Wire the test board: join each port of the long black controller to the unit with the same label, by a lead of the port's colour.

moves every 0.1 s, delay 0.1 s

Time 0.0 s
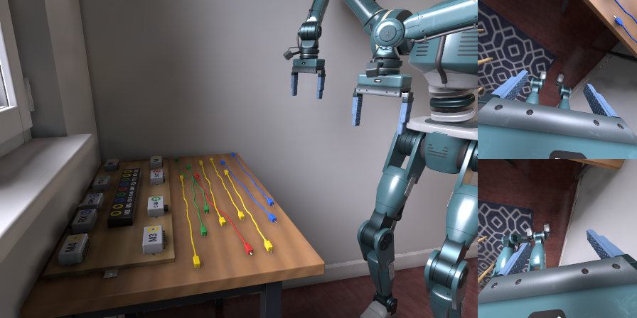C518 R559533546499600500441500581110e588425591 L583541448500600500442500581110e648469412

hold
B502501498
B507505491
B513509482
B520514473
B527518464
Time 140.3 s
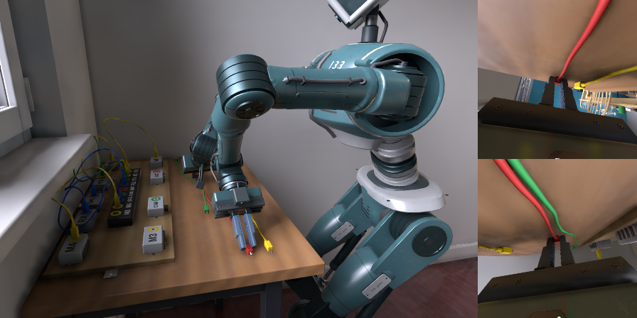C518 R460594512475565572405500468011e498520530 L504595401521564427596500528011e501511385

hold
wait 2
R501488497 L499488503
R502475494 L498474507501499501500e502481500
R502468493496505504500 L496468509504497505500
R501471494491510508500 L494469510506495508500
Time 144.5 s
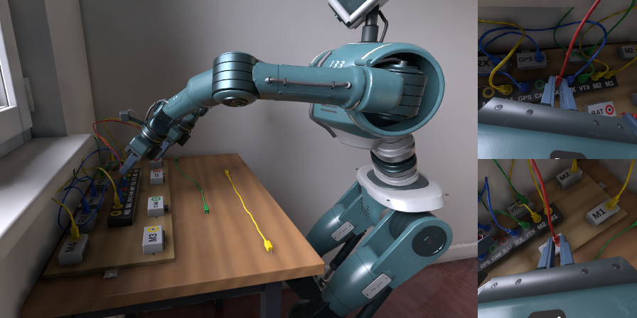C518 R431576500436576511517500599011e505525557 L417578465436576508512500599011e496512405

hold
L500500500
hold
R500500501
hold
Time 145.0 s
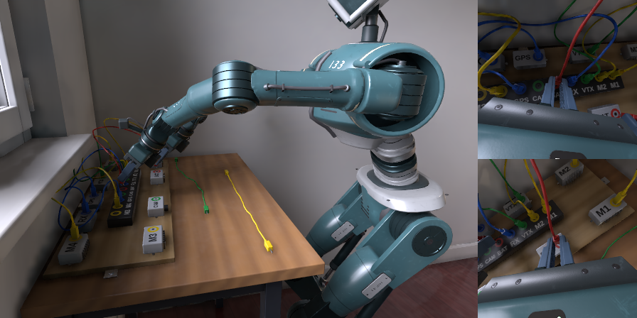C518 R430579500436576511517500599011e505525556 L416581465436576508512500599011e496513406

hold
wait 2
R500501500 L500501500500500501500
R501503500 L500502499500500504500
R501505499 L500504499500500506500e500499499
R501505499e499499499 L500505500500500505500e500499500
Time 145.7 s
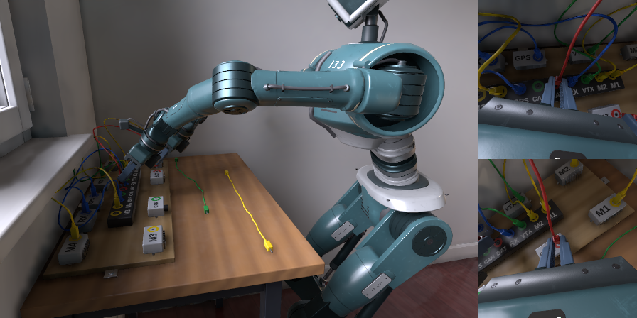C518 R430580500436576511517500599011e505526556 L416581465433574508512500599011e496513405

R501505500 L500504500
R500504500 L501505500
R500506501 L501506500
R500506500 L500506500
R501507501500500499500 L500507500
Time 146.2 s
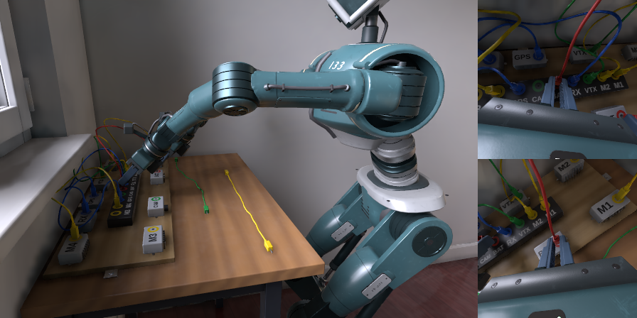C518 R430582500436576511517500599011e505526556 L417583465430571508512501599011e496514406

R501510501500500498500 L501509500500500499500
R502512501 L501510499500500498500
R503514501500500496500 L502512499
R504515501 L502513499499500497500
R504517502501500495500 L503513499499500496500
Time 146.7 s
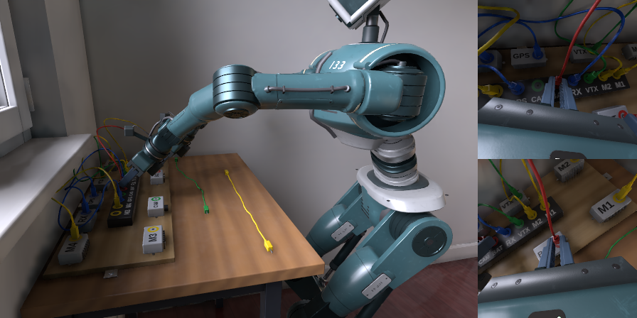C518 R430583500435576511517500599011e505527556 L416585465430571509512500599011e496515406

R504519502 L503515498
R505521502500500494500 L503517498499500495500
R505520502500501494500 L504520498
R506522503501501493500 L504522498498499494500
R506525503 L505524498
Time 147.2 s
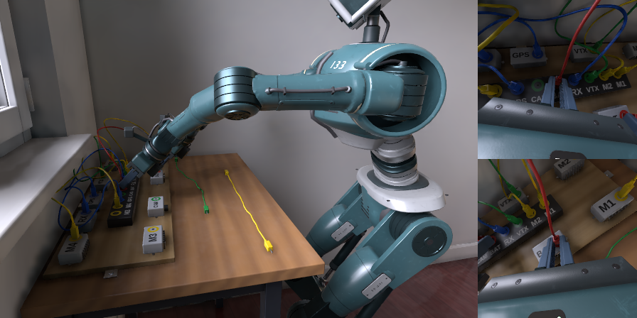C518 R430584500436576511517500599011e505528555 L416585465430571509512500599011e496516406

R497503500500500500500 L497503500500500500500
hold
hold
hold
hold
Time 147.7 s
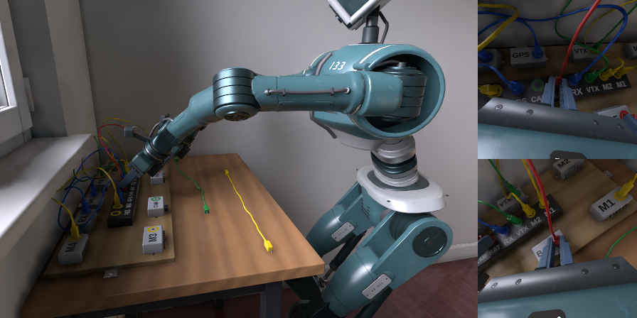C518 R430584500436576511517500599011e505528555 L416585465430571509512500599011e496516406

hold
R498501500 L498501500
R498499500 L498499500
R498498500
hold
hold
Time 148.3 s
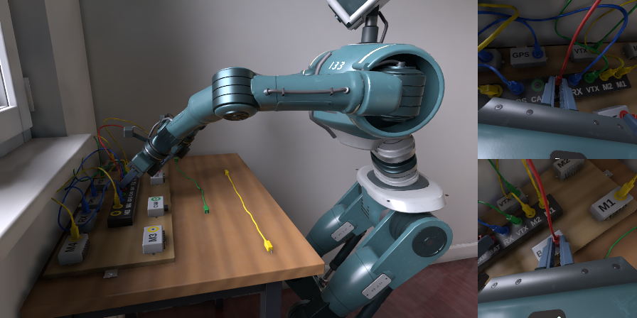C518 R430584500436576511517500599011e505528556 L416585465431572509512500599011e496515405

hold
hold
hold
R500500500500500500500 L500500500500500500500
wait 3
R500500500500500500512 L500500500500500500512
hold
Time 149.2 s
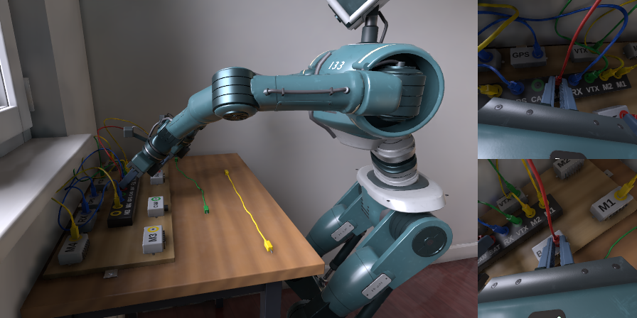C518 R430584500436576511517500599017e505528556 L416585465431572509512500599020e496515405

hold
hold
R501497500 L502498500
R508486499 L509487499
R514475497501499500500 L516476498499501500500
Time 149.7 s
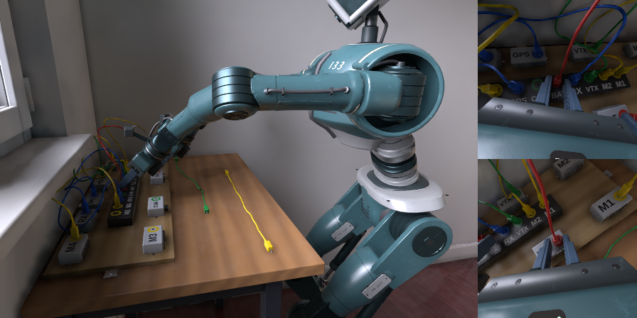C518 R432582500436576511517500599023e505527557 L418583465431572509512500599023e496514404

R518472497504494497500 L521473496496504496500
R519476499507489493500 L524477493494507492500e505474484
R518482501509486491500 L526482490492509491500e506474485
R518486502509486491500 L528486487491509491500e508477482
R518490504509487491500 L530488483491509491500e508481481
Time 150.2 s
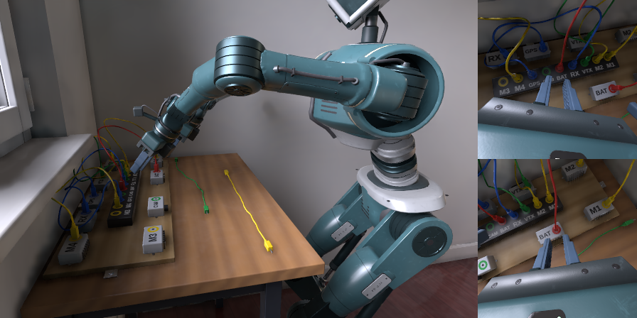C518 R442570500443582510497486599023e507518561 L431571460440580508525509596023e499501395

R517492505509486491500 L531490482492509490500e509482481
R517494505509486491500 L531492481492509490500
R518494505509487491500 L531493481491509491500
R518496506509487491500e502488503 L532494482491509491500e505493491
R518497506509486491500 L532496482491509490500e509489486
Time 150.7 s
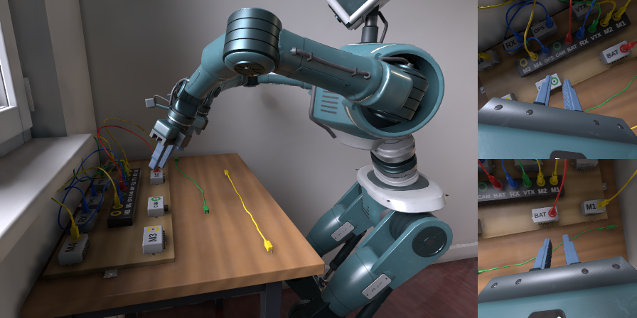C518 R452566502455589511469473591023e508512564 L448567450455589503543519588023e504493384

R518498506509486492500 L532498481492509491500e510489486
R519499505509487492500 L532500480492508491500
R519500506510487491500 L532501480491508490500
R518500506509487491500 L532500481491509490500
R519500505509487491500 L532500481492509491500
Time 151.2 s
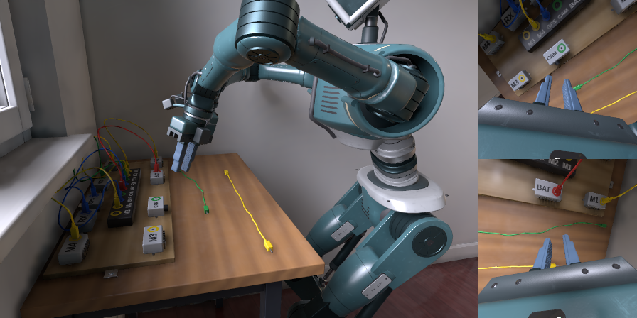C518 R462566506466592517443465574023e509509565 L466566439471595494561523576023e509489377

R519500506509486491500 L532500481492509491500e509492490
R519501505509486492500 L533501480491509491500
R518502506509487492500 L532501481491508491500
R518504505509487491500 L532503481491508491500
R516506505509487491500 L531505481491509491500
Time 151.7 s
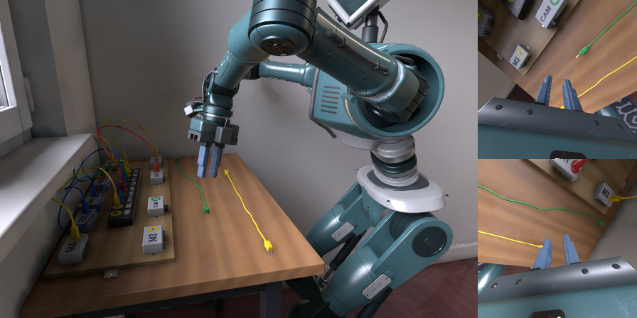C518 R472567509476594526421465550023e509507565 L483567428484597482576524561023e514486371

R516509504509486491500 L531508482492509491500
R515510504509486491500 L530511483492508491500
R515512504509487492500e496499493 L530513482491508491500e500501500
R515513505510487492500 L530515482491509491500e498501502
R515512505510486491500 L530515483491509491500
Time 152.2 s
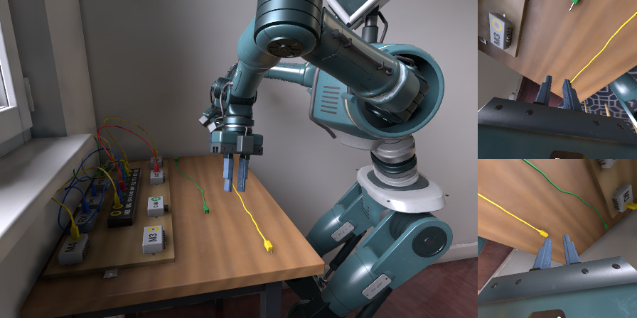C518 R480573511483591537406473523023e508507562 L500573418496595468588519543023e514487370

R514512504509486491500 L529515483492509490500
R513514503509487492500 L526515484492509490500e494517499
R511515503509487492500 L522516487491509491500e490521502
R508516502509487491500 L515518491491509492500e487517510
R505517502509487491500 L509519495491509491500e484513519
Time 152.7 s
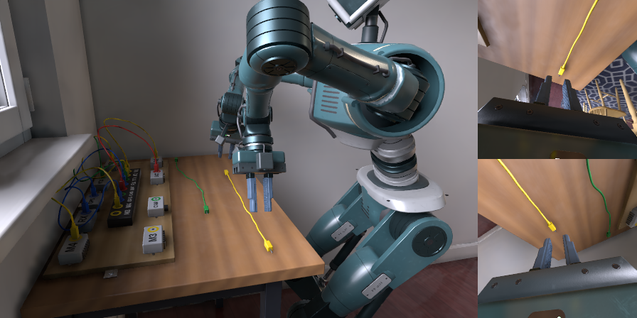C518 R487580513486586549401488495023e505510556 L512581410504588453596509525023e510494372

R502519500509486492500 L504520498491508491500
R500518499508488493500 L501518499492507492500
R500511500505493495500 L500511500496505496500
L500503501499502499500
hold
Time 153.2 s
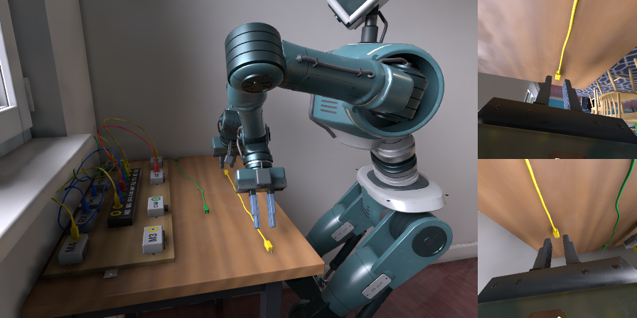C518 R487587513487582556403500477023e502513550 L513588410508582443599500514023e504500380

hold
R499503503504499502500 L501503496496498499500
R499507507509499503500 L502506492491497498500
R500509509511499503500 L503508490489497498500
R500509509511499503500 L503508491489497498500
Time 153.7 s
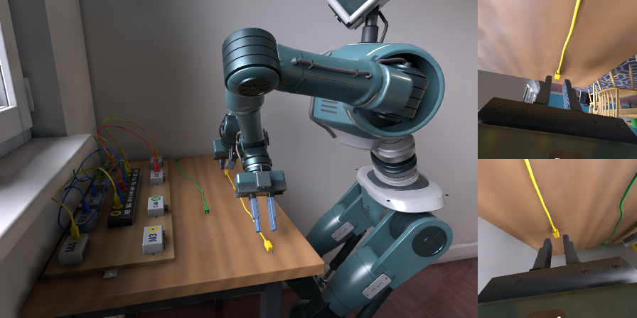C518 R487590516484575564403499476023e501515547 L514590407511575435598500517023e502503384

R500509508511498503500 L502509492489497498500
R499509507510498502500 L501509493489497498500
R499509506506499501500 L501510494493499498500
R499510504502500501500 L502509496
R500506502 L501506498
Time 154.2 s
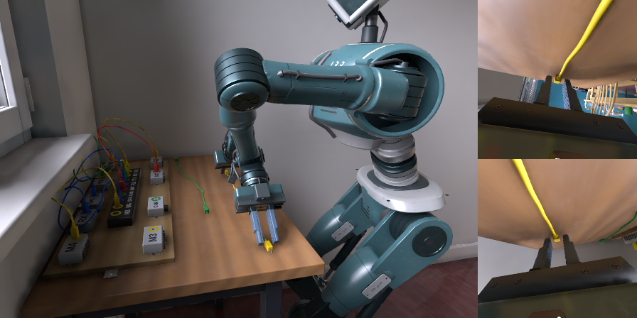C518 R486595519480565574403499474023e500519542 L515595404516564425598500521023e499509390

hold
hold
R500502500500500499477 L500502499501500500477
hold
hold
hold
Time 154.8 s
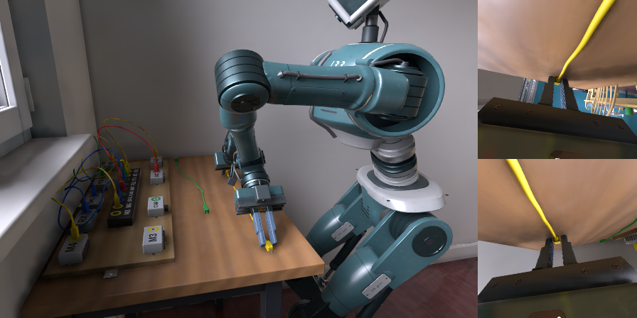C518 R486595519480564574403500474012e500520541 L515595404516564425598500521011e499509390

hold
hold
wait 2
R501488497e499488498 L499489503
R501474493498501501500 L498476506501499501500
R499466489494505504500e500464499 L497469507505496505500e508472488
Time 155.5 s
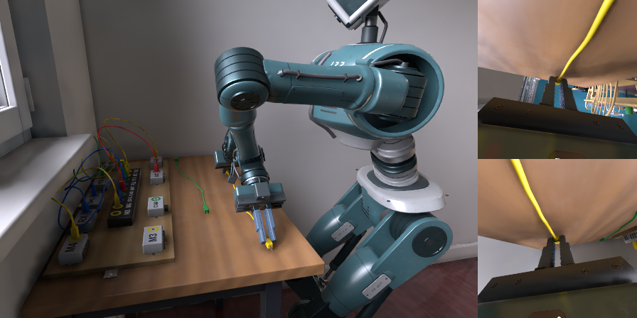C518 R487588517480566573403498475011e500515541 L514589405516566426598501522011e500506389

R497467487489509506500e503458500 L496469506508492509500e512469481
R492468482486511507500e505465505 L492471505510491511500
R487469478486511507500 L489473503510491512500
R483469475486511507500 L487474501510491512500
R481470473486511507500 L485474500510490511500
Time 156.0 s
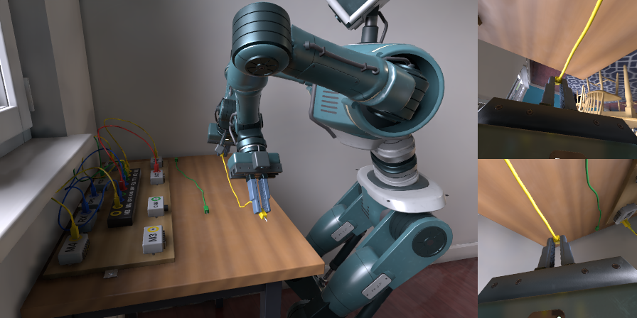C518 R481572508483579559402483495011e502500543 L510575407512580441592514537011e509491376

R481472472486511507500 L484475500511490511500
R480474471486511507500 L485476500510491512500
R479478469486511508500 L485477500510491512500
R478484467486511508500e499495488 L483478500510491512500
R476490465486511507500e498498485 L480483500510491511500
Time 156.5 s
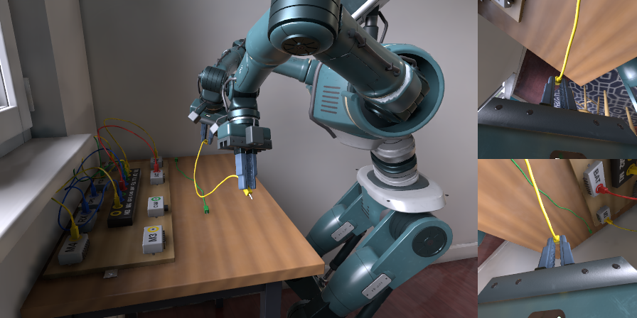C518 R470559491482590541407471522011e502496539 L501562407502591460579523556011e521485362

R475494464485511507500 L477488500510491511500
R475499463485511508500 L474493500510491512500
R475500462486511508500 L473496500510491512500e511503489
R475501462486511508500 L472498500510491512500
R475501463486511508500 L471500500510491512500
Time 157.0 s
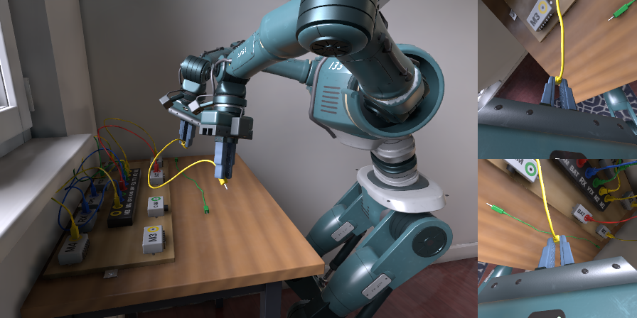C518 R456557471475595520418468549011e500499528 L487558407487596477563526574011e528487355

R475502463486511508500 L471501500510491512500
R474502462486511508500 L471502500510491512500
R475504462486511508500 L471504500511491512500
R475506462485511508500 L472506500511491512500
R475508463486511508500 L473508500510491512500e502508495
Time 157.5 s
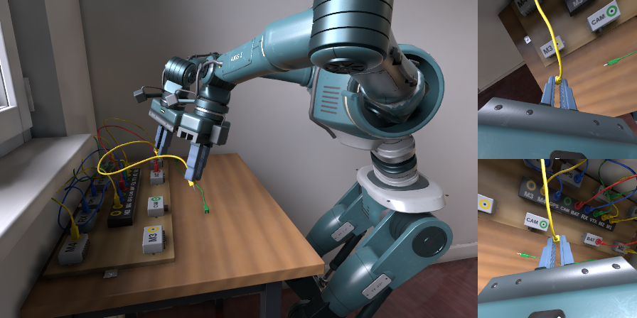C518 R443559450464593501435474572011e499506515 L472560408469595493543521588011e530493351

R475508463486511508500 L473510501510491512500
R476510464486511508500 L474512500510491512500
R477512466486511508500 L476514500510491512500
R480514472486511508500 L479516500510491513500
R483517478486511509500 L482518500510491513500
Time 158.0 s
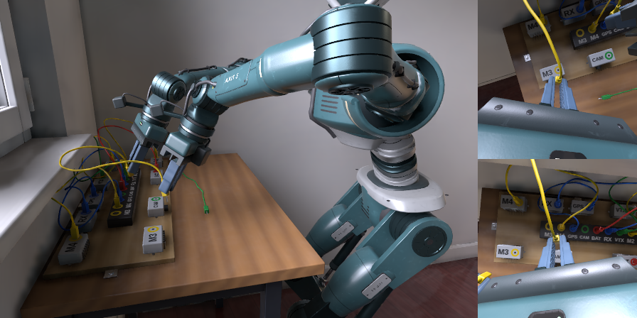C518 R429565431448584485457490590011e502514500 L457567408447585504522509597011e530499349

R486521485486511509500 L487521500510491512500
R489523490487510508500 L490523501509492511500
R491525495492506505500 L493524501506495507500e495514502
R494524497 L494523501
R497515499499500500500 L496514500
